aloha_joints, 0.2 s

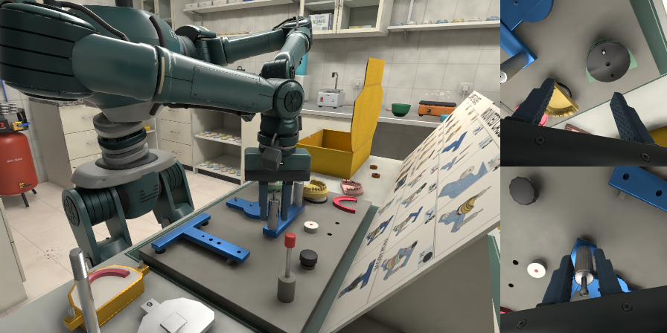R joints 87 20 -99 86 -92 80 121, 486 -58 63, 0 0 -100, -82 -57 0, 27. L joints 107 33 -117 115 -92 70 -57, 416 125 98, 12 6 -99, -67 74 -4, 72. Torso joints 468. Base. Camera 696 -471 317, -51 79 -33, 84 54 2
[1.871, 0.570, -2.047, 2.005, -1.600, 1.222, -1.000, 0.65, 1.525, 0.356, -1.734, 1.497, -1.601, 1.389, 2.109, 0.25, 0.468, 0.000, 0.000, 0.000]

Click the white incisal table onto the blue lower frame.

[1.860, 0.646, -2.041, 1.947, -1.530, 1.230, -1.016, 0.65, 1.523, 0.356, -1.736, 1.496, -1.602, 1.386, 1.995, 0.25, 0.469, 0.000, 0.000, 0.000]
